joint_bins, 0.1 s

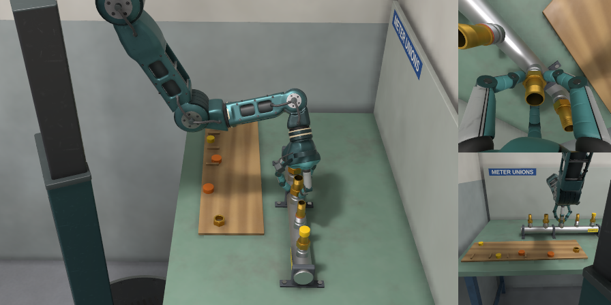R joints 20 20 83 -38 -90 -111, 461 -214 929, 0 0 -100, 7 100 0, 36, tips 0 -27 151, 23 13 153, -22 13 151. Torso joints 811. Base. Camera -158 -1288 1960, 29 75 -60, 93 -36 0

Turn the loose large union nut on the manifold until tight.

133 123 136 149 147 86 69 128 128 128 128 129 128 126 130 128 128 128 128 128
